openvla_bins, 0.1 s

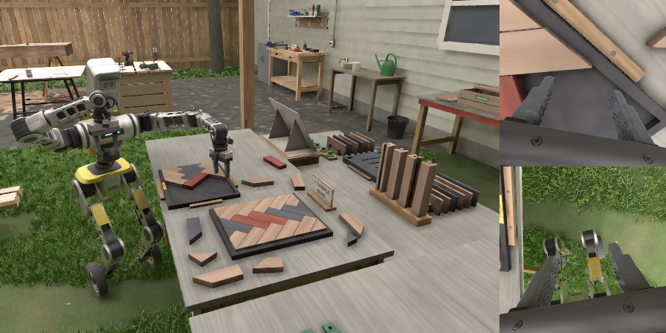R -586 -72 1418, 1 91 41, -73 29 -62, 59. L -133 31 1621, 1 91 41, 73 27 -63, 65. Base. Camera 749, -1 -91 -41

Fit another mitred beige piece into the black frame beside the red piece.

128 128 128 128 128 128 138 128 128 127 128 128 128 151 146 127 118
